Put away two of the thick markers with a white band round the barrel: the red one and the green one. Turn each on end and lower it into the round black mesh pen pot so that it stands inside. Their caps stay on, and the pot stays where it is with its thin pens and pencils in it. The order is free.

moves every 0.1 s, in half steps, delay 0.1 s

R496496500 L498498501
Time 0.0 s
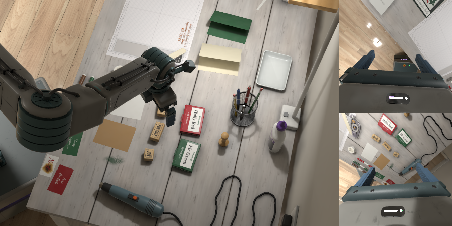C564 R487843421500600500549500413110e434740364 L453877624500600500549500413110e375837580

R496498500
R494502501502504499500
R487514502504510500500
R480526505510518502500
R472540507512526503500 L496496500
R464554508516534506500
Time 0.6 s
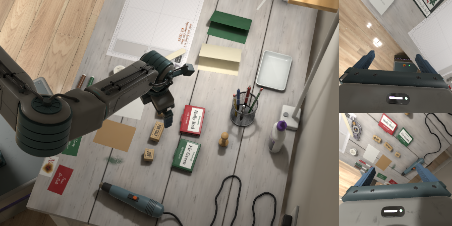C564 R485847422499600504541504409110e433744362 L453877624500600500549500413110e375837580

R457564512519542507500
R449574518522550509500
R441580524526558512500
R433584528527564516500
R427588533531570518500e443614461
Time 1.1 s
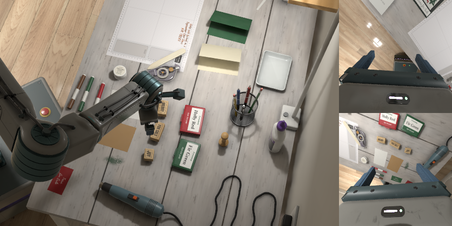C564 R475863426496598521505521402110e427761355 L453877624500600500549500413110e375837580

R421586538532574520500e429624463
R414584543532578525500e415634466
R412578547534580528500
R411574550534582533500
R413566555534582535500
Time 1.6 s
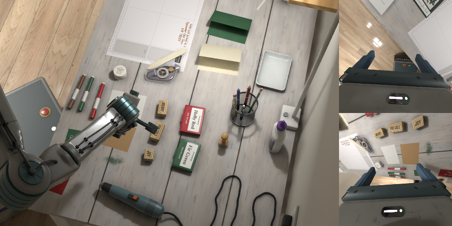C564 R458881434497589545448538423110e411786348 L453877624500600500549500413110e375837580

R416558556533582537500
R419550557533580537500
R424542554532576538500
R430534554532572538500
R438526550529566537500
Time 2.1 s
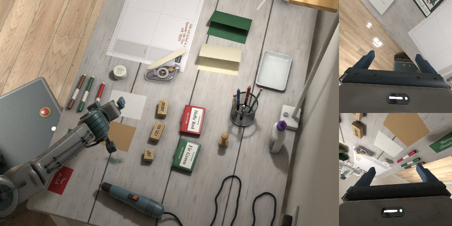C564 R442892445506577564408529474110e387809348 L452877624500600500549500413110e375837580

R442520546528560535500
R451516541526554532500
R458512533522546527500
R466508527518540523500
R473504522516530519500
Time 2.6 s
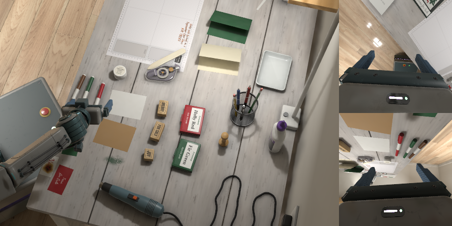C564 R432896453516567573401508515110e368821352 L452877624500600500549500413110e375837580

R479502517511522514500
R487500511508514507500
R494498505
R496496502501502502500
hold
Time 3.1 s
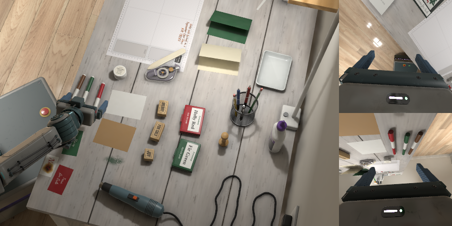C564 R430897455520564574403500526110e363824354 L453877624500600500549500413110e375837580

hold
R498498501
R498498501499500498460
R498510501502500499460
R497526499504500498460
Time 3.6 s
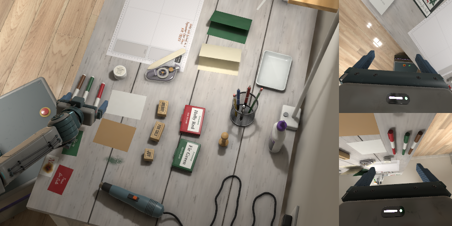C564 R430897455520564574403500526105e363824354 L453877624500600500549500413110e375837580

R498542496504500498460
R497550495504500498460
R499552494504500498460
R500552496504500498460
R500556496505500497465
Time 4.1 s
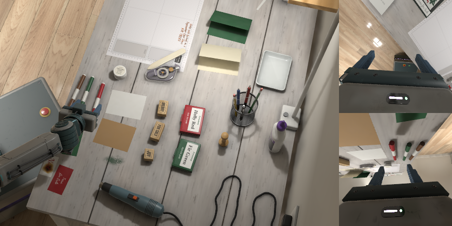C564 R430907454520562576403500525038e357832361 L453877624500600500549500413110e375837580

R502560495510500497500
R501556493510500497500
R499546494
R498532496
R496524497
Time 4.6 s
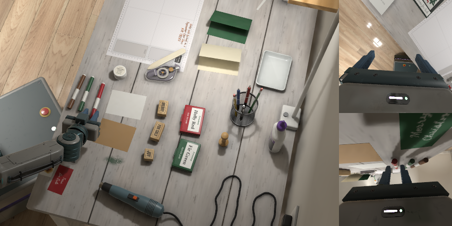C564 R430919453521557579403500525025e354839368 L453877624500600500549500413110e375837580

R497514499
hold
hold
R498498501500500500483
hold
hold
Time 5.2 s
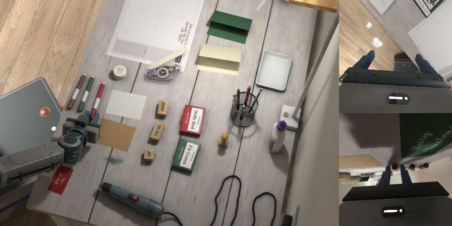C564 R430921453521557579403500526025e354840369 L453877624500600500549500413110e375837580

hold
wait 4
R497496499
R496494500
hold
hold
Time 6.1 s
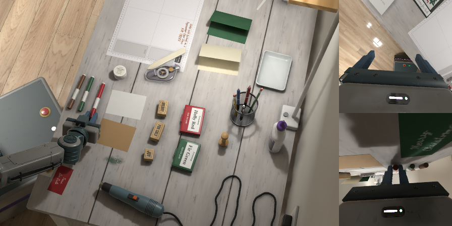C564 R430920453521557579403500526016e354840369 L453877624500600500549500413110e375837580

hold
R501494502
R510472515
R521444530499498498500
R539418539492496497500
R555408540487492495500
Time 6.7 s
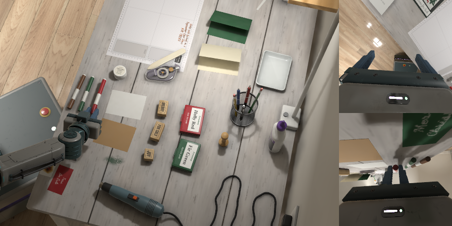C564 R433913457520558579403500525016e357839367 L452877624500600500549500413110e375837580

R567408534474486492500
R573416527467482491500
R576424519459480489500
R579428513458478487500
R582430509456478488500
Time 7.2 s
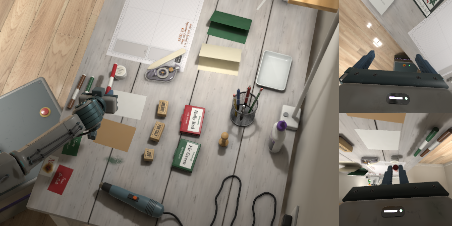C564 R448897463515574566401511511016e374839366 L453877624500600500549500413110e375837580

R585430506456478488500
R588432504456478488500
R590434503456478488500
R590436503456478488500
R592436502456476488500
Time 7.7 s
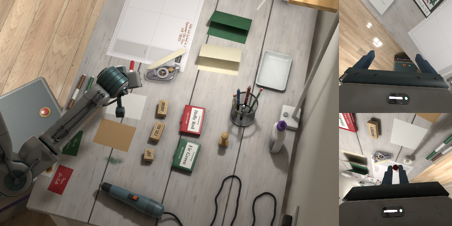C564 R467883464514589543403521489016e394846379 L453877624500600500549500413110e375837580

R592436502456476488500
R592436502456476488500
R594436501455478489500
R594438501455478489500
R596438501455478489500
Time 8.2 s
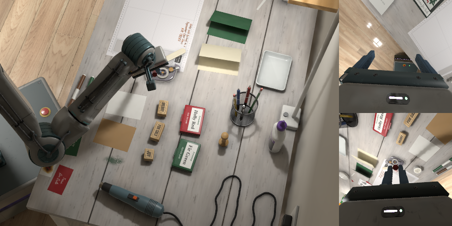C564 R485872464517597519408523468016e408852399 L453877624500600500549500413110e375837580

R596438501456476488500
R597438502456476488500 L497498499
R597438502456476488500
R597438504456476488500
R597438504454476487500
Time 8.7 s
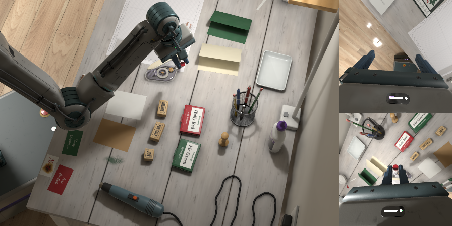C564 R508858465526596489418516446016e427851430 L453877624500600500549500413110e375838580

R600436505454476487500
R599436508455474486500
R600436510456474488500
R596440509458476487500
R568456507469482491500
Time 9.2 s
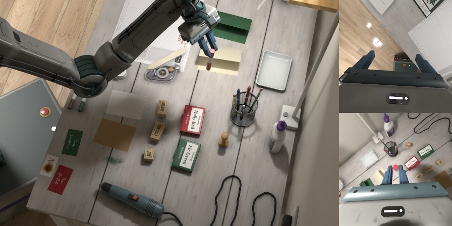C564 R529845467538586466429504430016e438842449 L453877624500600500549500413110e375838580

hold
R510492502
hold
hold
hold
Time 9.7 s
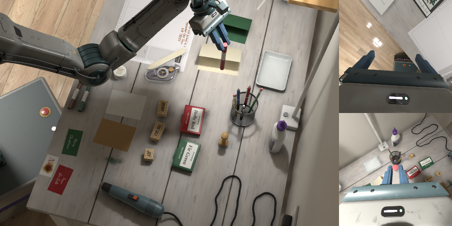C564 R534842467542582462432500426016e439840453 L452877624500600500549500413110e375838580

hold
hold
R498500501
hold
hold
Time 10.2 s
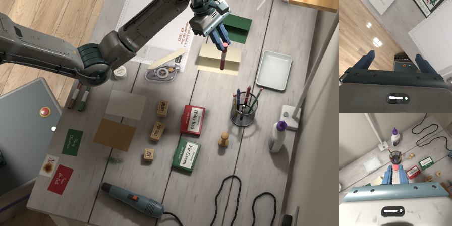C564 R534843468542582462433500426016e439840453 L453877624500600500549500413110e375838580

hold
R532496469
R565496437498500501500
R594498410
R601508405500498500500
R590538415
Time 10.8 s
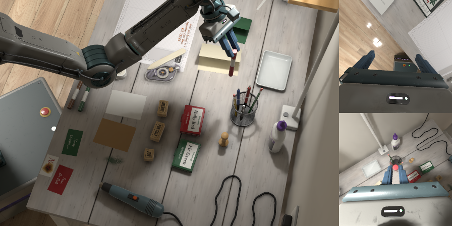C564 R545843458541582461432499426016e447833446 L453877624500600500549500413110e375838580

R572570432
R544602459
R521622479
R504636494
R497640499
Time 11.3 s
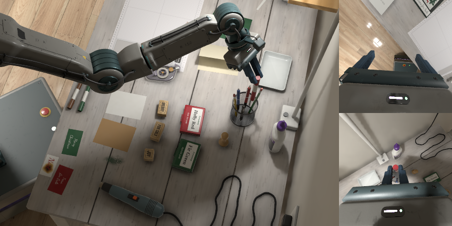C564 R558861447542582461433499426016e449831442 L453877624500600500549500413110e375838580

R496630502
R496616502
R495590503
R495564503
R495540503
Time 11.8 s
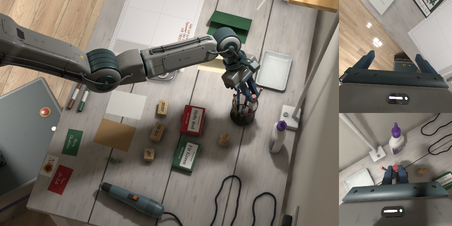C564 R558886447542582461433499426016e447833445 L453877624500600500549500413110e375838580

R496524500
R496512500
hold
hold
hold
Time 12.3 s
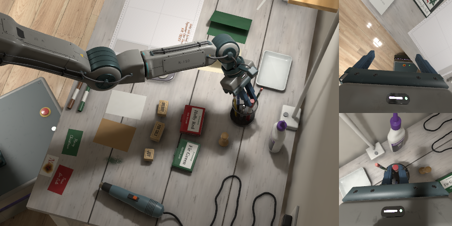C564 R558891447542582461433500426016e447833446 L453877624500600500549500413110e375838580

hold
hold
R496492500
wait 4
R497496499500500500510
R496496500500500500504
hold
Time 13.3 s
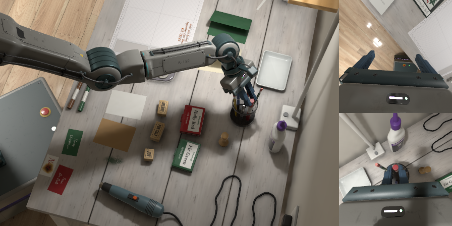C564 R558891447542582462433499426016e447833446 L453877624500600500549500413110e375838580

hold
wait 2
R497496499
hold
hold
R497462499
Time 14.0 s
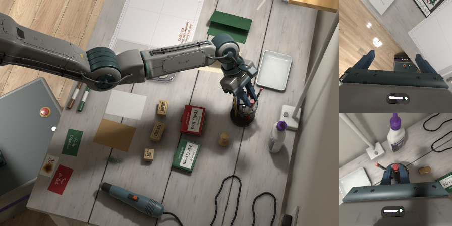C564 R558891447542582462433499426020e447833445 L453877624500600500549500413110e375838580

R494428501
R481394502503502501500
R460386504507506501500
R424402508520512504500
R392428510530518508505
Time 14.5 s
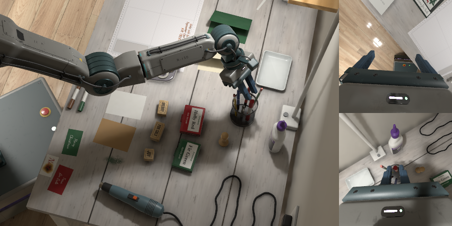C564 R554875448541583463432501427020e444837440 L453877624500600500549500413110e375838580

R366456511538522510500
R356474514541526511500
R351490514542526513500
R350500517542526513500
R350506517542526513500
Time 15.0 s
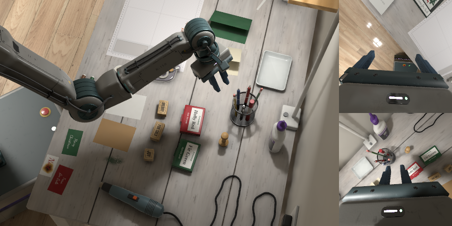C564 R527868450531593481421514441025e431846421 L453877624500600500549500413110e375838580

R350512517544526512500
R351516518544526512500
R351520518545526514500
R353524517545526514500
R353528517545526514500
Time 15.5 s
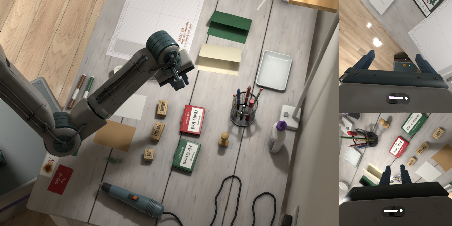C564 R497871452521598506410522462025e415848396 L453877624500600500549500413110e375837580

R356532518545526514500
R356536518544526512500
R358538519544526512500
R360542518544526512500
R364546517546526513500
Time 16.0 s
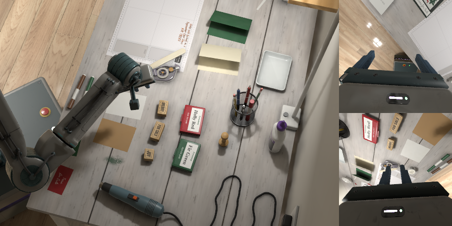C564 R468878455517594531403522486025e396838370 L453877624500600500549500413110e375837580

R366550518546526513500
R368554517545526511500
R372558515544526512500
R375564513543526510500
R380570513543526510500
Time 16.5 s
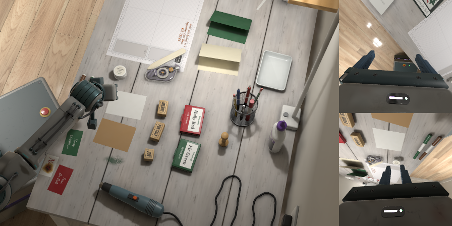C564 R441890458516581556401513510025e372829358 L453877624500600500549500413110e375837580

R386576513543526510500
R397574512540524510500
R427554506528518507500
R461528503515510504500
hold
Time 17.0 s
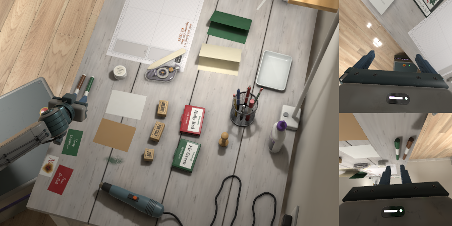C564 R420904460522565573404501528025e347832364 L452877624500600500549500413110e375837580

hold
hold
hold
hold
hold
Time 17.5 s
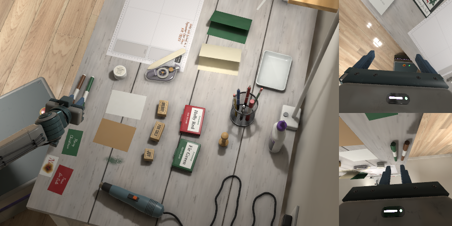C564 R420905460522564574404500529025e346833364 L453877624500600500549500413110e375837580

R496500502
hold
hold
hold
hold
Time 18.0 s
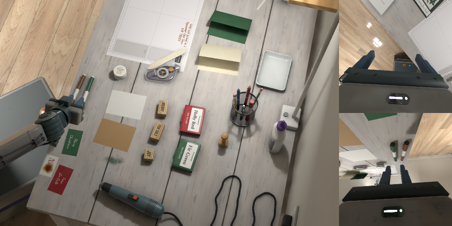C564 R420905460522564573404500529025e346833364 L453877624500600500549500413110e375837580

R498524501512500497500
R500550500523500493500
R501564497529500491500
R501558497524500491500
R501546497514500493500
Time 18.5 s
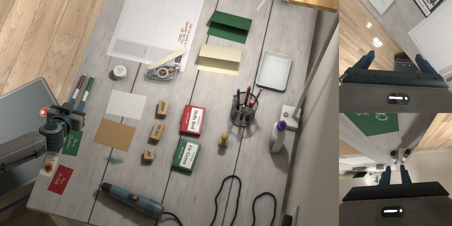C564 R420914460524553581404500528025e343838370 L453877624500600500549500413110e375837580

R499534498
R497524499
R497516499
R497510499
hold
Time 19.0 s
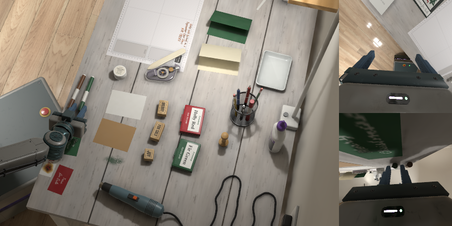C564 R420920460525550583404500528025e343841374 L453877624500600500549500413110e375837580

hold
R497498499500500500484
hold
hold
hold
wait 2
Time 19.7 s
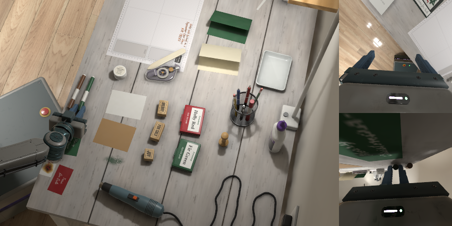C564 R420920460525550583404500528016e343841374 L453877624500600500549500413110e375837580

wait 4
R500500500
hold
hold
hold
R505466506
R512436512495498498500
R527406516484490494500
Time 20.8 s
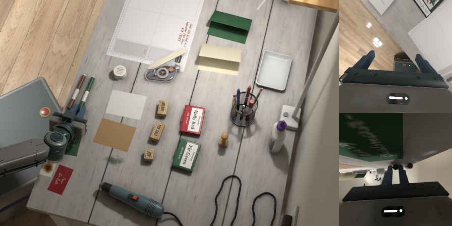C564 R421918460525550583404500528016e344840372 L453877624500600500549500413110e375837580

R541398516473482491500
R557396512465478488500
R567400510461476488500
R579406507460476486500 L498498501
R584412504458476487500
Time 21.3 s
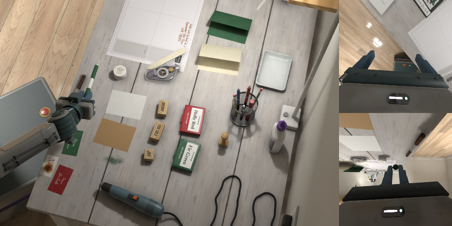C564 R431898463518565574402511514016e362833362 L453877624500600500549500413110e375837580

R591416500457476485500
R595420499457476485500
R598424497459474484500
R600426496460474486500
R604430494458474487500
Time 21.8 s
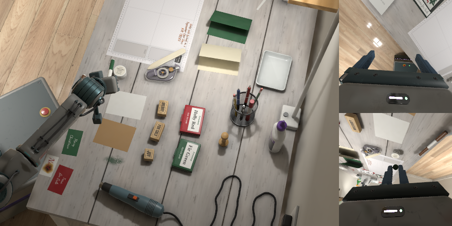C564 R451882464514583554403523490016e387835365 L453877624500600500549500413110e375837580

R607432495458476487500
R609434496458474487500
R609436496458474487500
R611438495458474487500
R611440495458474487500
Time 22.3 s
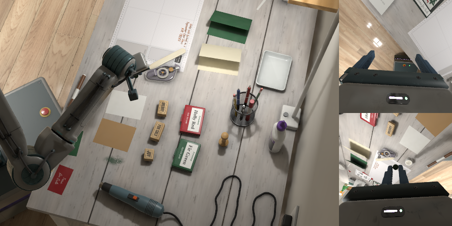C564 R471869463515593533409526468016e404844381 L453877624500600500549500413110e375837580

R614442496458474487500
R615444498458474487500
R616446497457474485500
R616448497457474485500
R619450498457474485500
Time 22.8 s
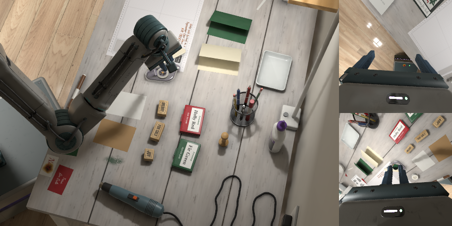C564 R499857462521598505421521442016e426849415 L453877624500600500549500413110e375838580

R619450498457474485500
R622452499457474485500
R623454501457472485500
R623456503457472485500
R616458502460474486500
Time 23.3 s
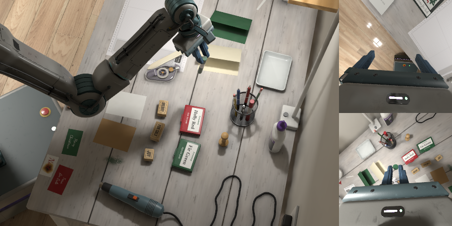C564 R524847462532593482435508425016e439841437 L453877624500600500549500413110e375838580

R583470502471480490500
hold
hold
R500498500
hold
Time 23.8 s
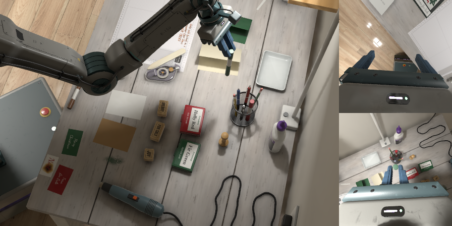C564 R538842463540587472443499418016e443837444 L453877624500600500549500413110e375838580

hold
R537502476499508498500
R570510451497516499500
R585540437497520499500
R572576443498518501500
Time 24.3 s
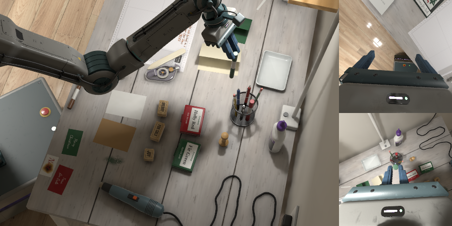C564 R545844458538587469439498421016e448832444 L452877624500600500549500413110e375838580

R546608462
R522626481
R504636494
R496638500
R494630501
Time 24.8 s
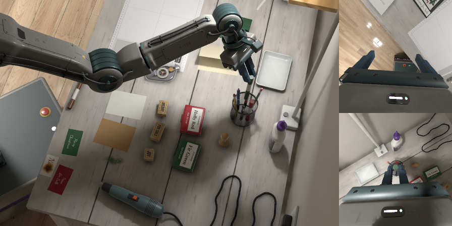C564 R553867452536587466434497425016e447833444 L453877624500600500549500413110e375838580

R495616503
R496590502
R496564502
R496540500
R496524500
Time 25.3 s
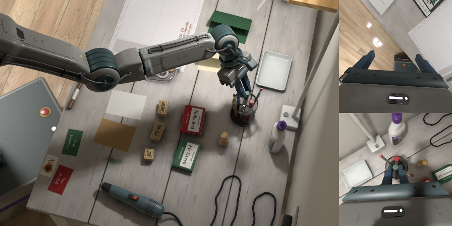C564 R553889452536587466434498425016e446834446 L453877624500600500549500413110e375838580

R496512500
hold
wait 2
R497496499500500500510
R497496499500500500505
hold
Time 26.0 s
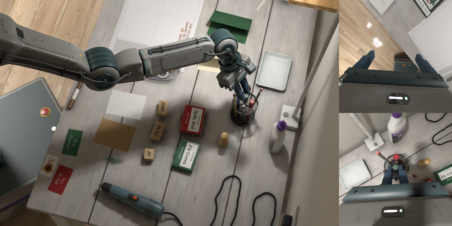C564 R553891452536587466434498425016e446834446 L453877624500600500549500413110e375838580

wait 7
R496496500
hold
hold
hold
R496468502
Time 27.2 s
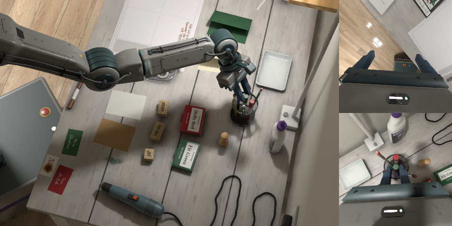C564 R553891452536587466434498425021e446834446 L453877624500600500549500413110e375838580

R496440502
R496404502
R491388504
R479380517
R464386531
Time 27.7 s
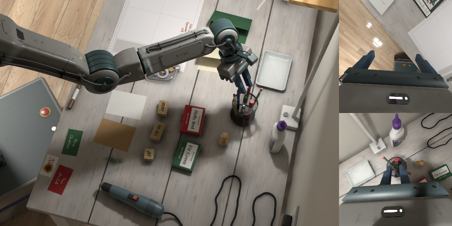C564 R552874453536587466434498424021e446835444 L453877624500600500549500413110e375838580

R446400548
R432418562
R420438574
R417452577
R438470556
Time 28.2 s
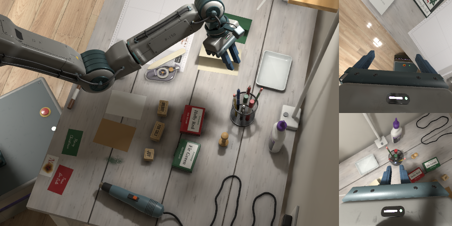C564 R539858465537587466435498424021e440840449 L453877624500600500549500413110e375838580

R464484531
hold
hold
hold
hold
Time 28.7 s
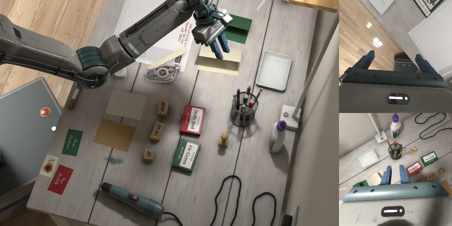C564 R535856469536587466434498425021e438842451 L453877624500600500549500413110e375838580

hold
hold
R499498503
hold
hold
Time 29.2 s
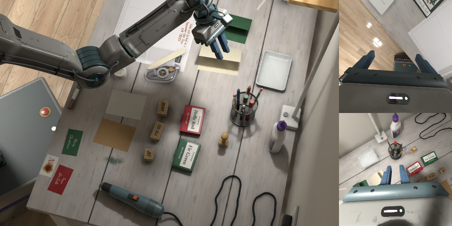C564 R535856469536587466434498425021e438841452 L452877624500600500549500413110e375838580

hold
hold
hold
hold
hold
